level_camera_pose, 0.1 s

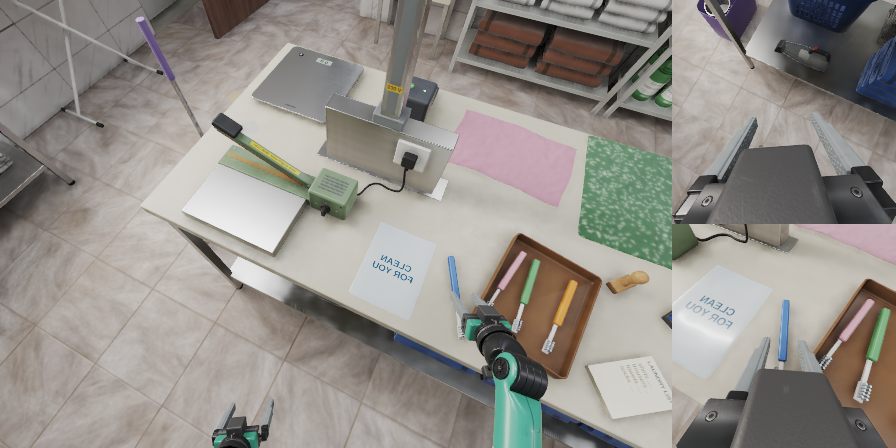R 307 731 187, 3 71 71, 100 0 -5, 40. L -202 853 -45, -4 88 48, 100 0 9, 80. Base. Camera 1688, 0 88 47, 100 0 0
R577683297503571571600500495040 L449713239496588548600500509080 B500500500

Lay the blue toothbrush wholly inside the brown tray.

R577683297503571571600500495028
